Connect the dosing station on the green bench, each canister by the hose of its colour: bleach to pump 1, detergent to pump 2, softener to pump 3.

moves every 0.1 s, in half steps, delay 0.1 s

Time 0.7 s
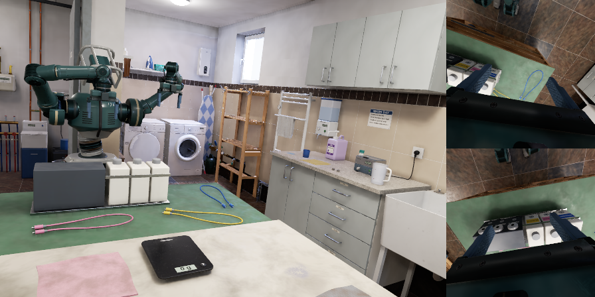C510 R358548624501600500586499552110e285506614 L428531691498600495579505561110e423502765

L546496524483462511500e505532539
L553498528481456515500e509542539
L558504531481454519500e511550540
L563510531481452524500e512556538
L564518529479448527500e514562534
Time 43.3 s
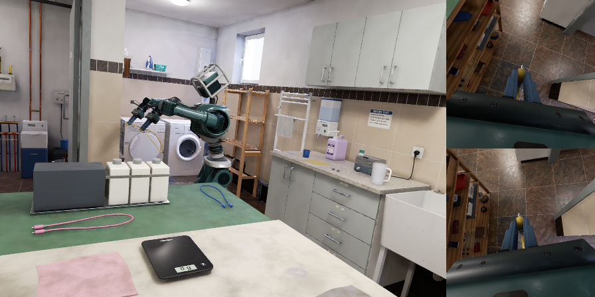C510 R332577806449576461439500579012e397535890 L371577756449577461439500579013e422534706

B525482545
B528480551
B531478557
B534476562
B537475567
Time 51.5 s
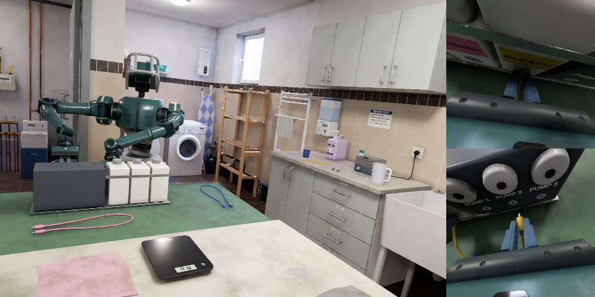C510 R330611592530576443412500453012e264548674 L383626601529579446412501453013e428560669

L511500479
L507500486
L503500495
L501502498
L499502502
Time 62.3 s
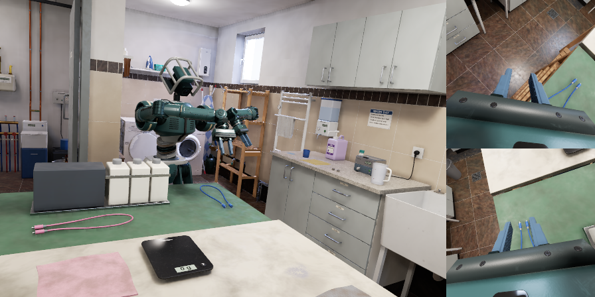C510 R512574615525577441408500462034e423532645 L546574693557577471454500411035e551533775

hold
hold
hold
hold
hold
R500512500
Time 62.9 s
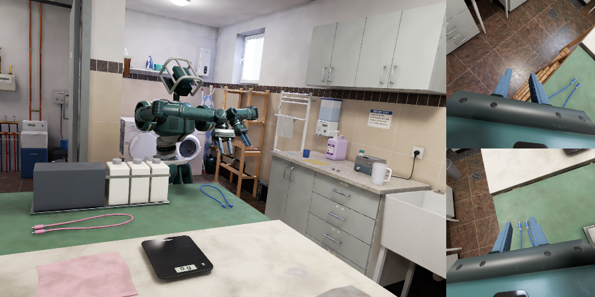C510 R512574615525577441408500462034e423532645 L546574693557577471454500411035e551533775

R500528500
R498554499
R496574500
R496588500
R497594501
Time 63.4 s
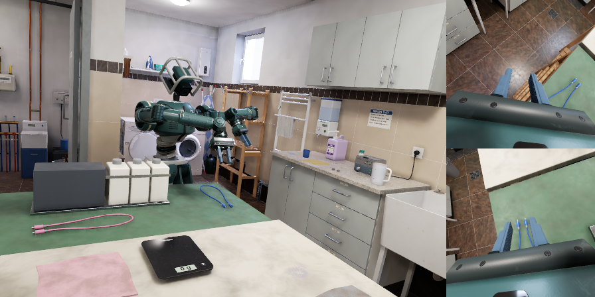C510 R511587615525577441408500462034e423538644 L546574693557577471454500411035e551533775

R497598501
R497598501
R497592501
R499582502
R500558500
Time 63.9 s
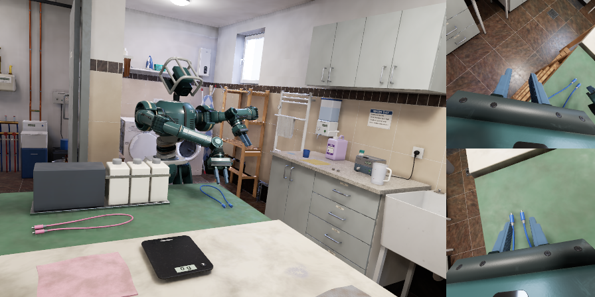C510 R511613615524577441407500462034e425551643 L546574693557577471454500411035e551533775

R500536500
R500516500
hold
hold
hold
R503512490
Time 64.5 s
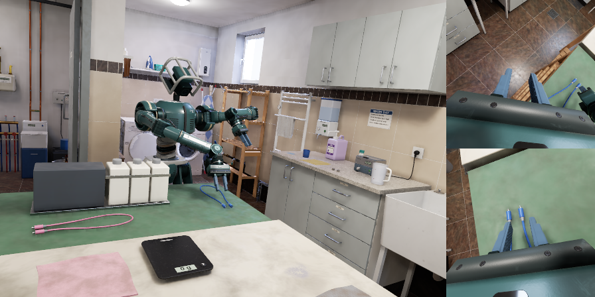C510 R511620615525577441407500462034e426556644 L546574693557577471454500411035e551533775

R506524480
R510540472499500502500
R515548467
R514552469
R510548473
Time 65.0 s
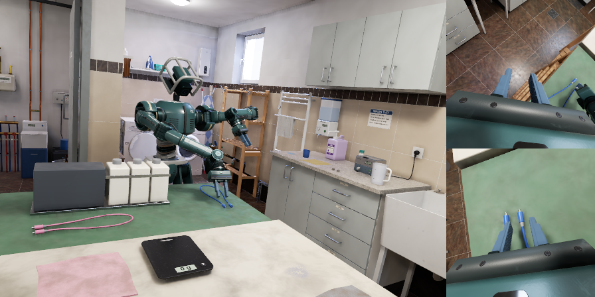C510 R513629608524577440407500462034e430564649 L546574693557577471455500411035e551533775

R508538481
R504526488
R503516495
R500512496
hold
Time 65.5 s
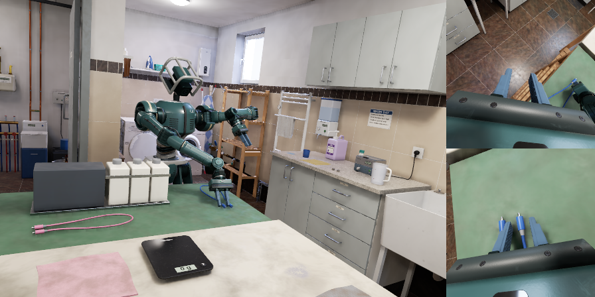C510 R515636605524576440407500462034e433568652 L546574693557577471454500411035e551533775

hold
R500508496501502503466
R500502496
R500502496500500500500
hold
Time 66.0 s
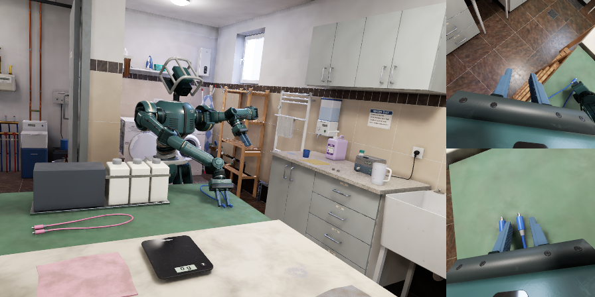C510 R515636605524577441407500462034e433568652 L546574693557577471454500411035e551533775

hold
hold
hold
hold
hold
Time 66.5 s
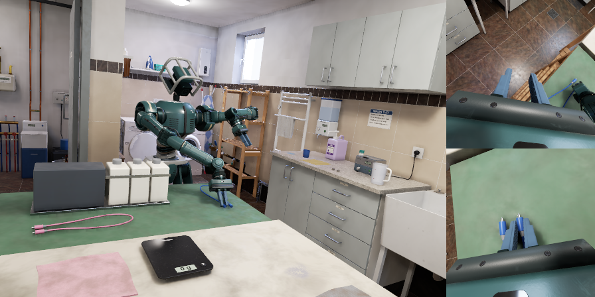C510 R515636604525576441407500462012e433568652 L546574693557577471454500411035e551533775

hold
R500494500 L495506488500504500500
R499486502 L489516474500508500500
R495472502500502500500 L480528451500516500500
R484462505500506500500e482466479 L471536430500524500500
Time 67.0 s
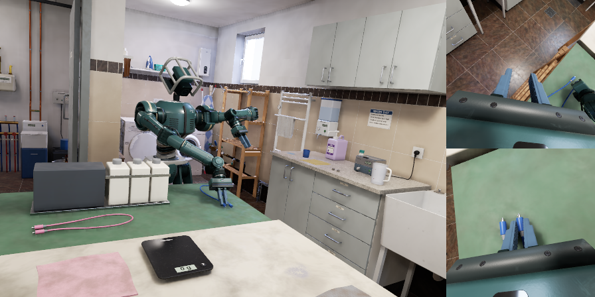C510 R515634605524577440407500462012e432567651 L545577689556577468451500413035e551534773

R463462514500510500500 L465544416500528500500
R442468524500514500500 L462550410500530500500
R422476531500518500500 L458550408498530499500e486520436
R410482538500522500500 L458550408498532499500e482520436
R406486541500524500500 L460550409497532501500e477522436
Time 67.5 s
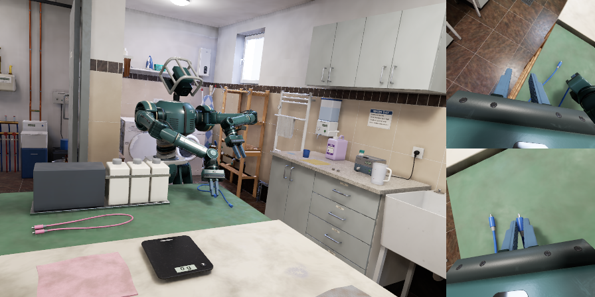C510 R500625611517576438403500474012e422558643 L535589665546577455430500429035e549539756

R404486540501524503500 L461552407499532502500e475530437
R405486538501524503500 L461550407500532500500e473532440
R404486540500526500500 L460550409498532499500e468532440
R406486541500526500500 L460552413497530501500
R406486541500524500500 L463556420497528501500
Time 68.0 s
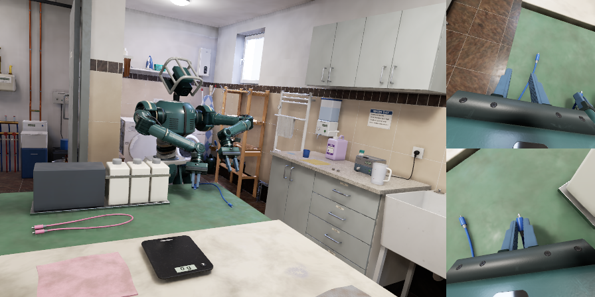C510 R472621623502576435400500498012e405553635 L523605638529577443411500455035e539548736

R412486537502522501500e455492490 L472560438498520499500
R421488535501520503500e465490493 L481562458498514499500
R441492526499516502500 L491552479
R464496517500510500500 L499538493
R483498507 L501518498
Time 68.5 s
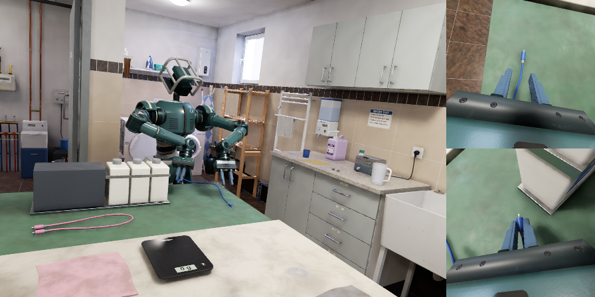C510 R454619630492576436401500513012e396552634 L518618628523577440406500465035e533556729

R495500502
L502500501500502500500
R502500501
L500500500
hold
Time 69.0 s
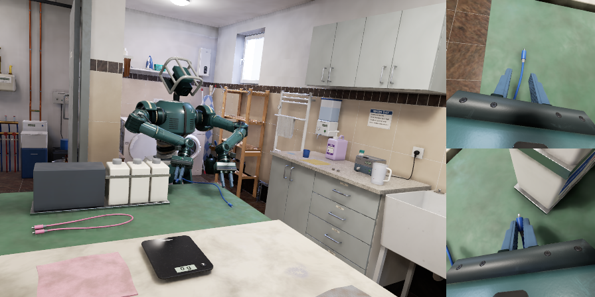C510 R453618631491577436401500514012e395552633 L519620628522577440406500466035e533557729

hold
hold
L498500499
hold
L500500500
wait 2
L503510486500496500500
L508522468500494500500
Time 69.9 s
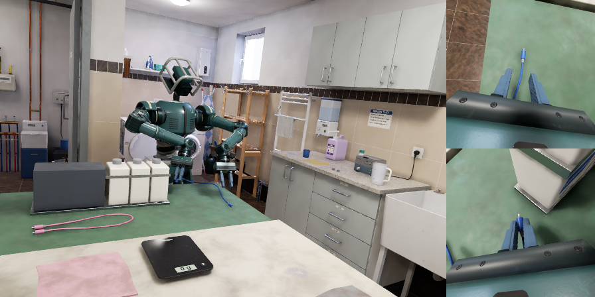C510 R453618631491577436401500514012e395552633 L519620628522577440406500465035e533557729

L512534447500490500500
L517540437500488500500
L517548439498490499500
L516548448498492499500
L512544464
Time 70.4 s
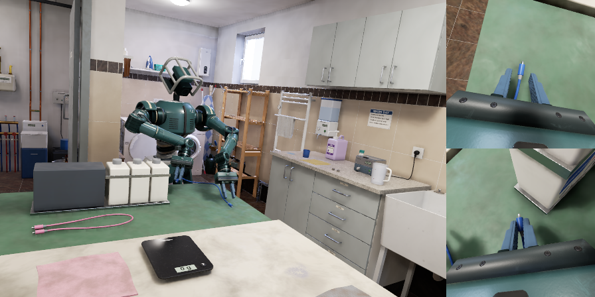C510 R453618631491577436401500514012e395552633 L522631614527577442410500457035e519565718

L509536478
L506524489
L503512495
hold
hold
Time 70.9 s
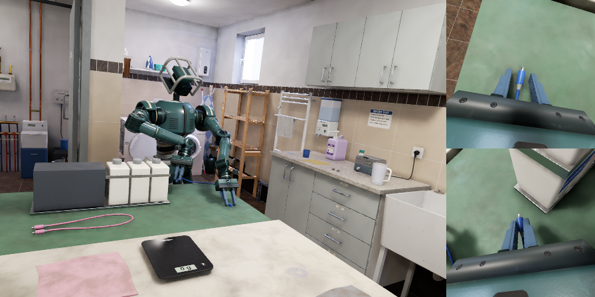C510 R453618631491576436401500514012e395552633 L524637610528577442410500456035e506572713

L503502499
L503494499
L500492500
L496496503500502500500
L496508503500502500500
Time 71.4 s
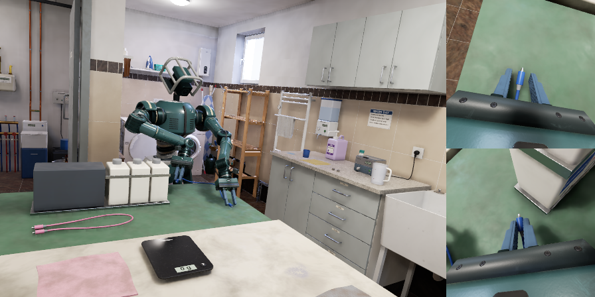C510 R453619631491577436401500514012e395552633 L524636610528577442410500456035e508571713

L499516502
L500512500
hold
hold
L500506500499500502465
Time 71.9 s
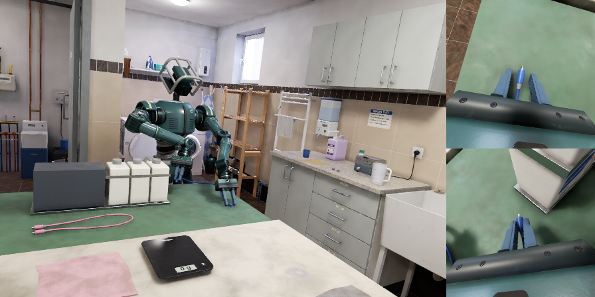C510 R453618631491577436401500514012e395552633 L524637610528576442410501457035e508572713

L500502500
hold
hold
hold
hold
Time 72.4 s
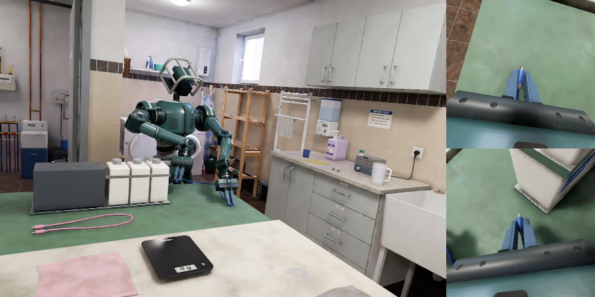C510 R453618631491577436401500514012e395552633 L524637610528576442410500457013e509571714

hold
hold
L500496500
L499486502
R499494497 L498466504
R497486494500496500500 L497450510
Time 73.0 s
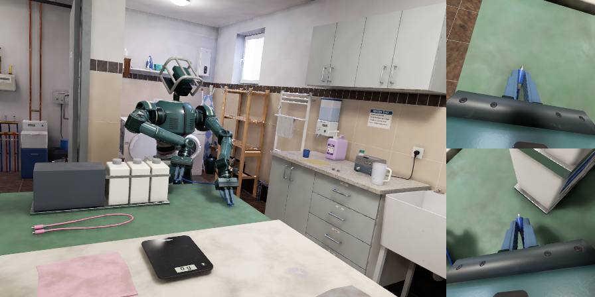C510 R453618631491577436401500514012e395552633 L524635610527576442410500457013e510571714

R493474487500490500500 L492436519502496501500
R491460482500486500500 L486430531502494501500
R488446476500482500500 L481424540502492501500e550442524
R485440472499478502500 L480422546502490501500e542438520
R484438471499476502500 L478420547503490499500e536444526
